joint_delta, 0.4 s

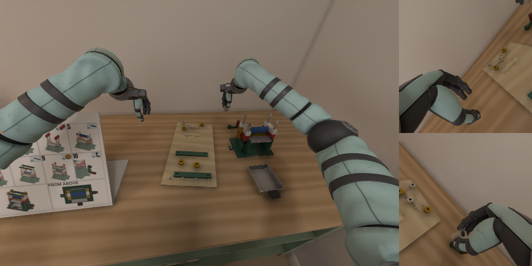R joints 84 57 -45 73 88 -95 64, 683 -291 186, 1 0 -100, 99 -11 1, 12, tips 13 26 104, 20 51 105, 6 50 105. L joints 91 40 -46 84 92 -102 73, 622 57 215, 2 -4 -100, -96 28 -3, 30, tips 12 -18 105, 20 -61 105, 5 -61 105. Torso joints 204. Base. Camera 175 -23 476, 75 -22 -63, -24 -97 4

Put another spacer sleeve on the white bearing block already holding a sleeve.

R457642544630601457517488t500506498i500497499m500496498 L500500500499500500499499t500499500i500500500m500500500 B500500500
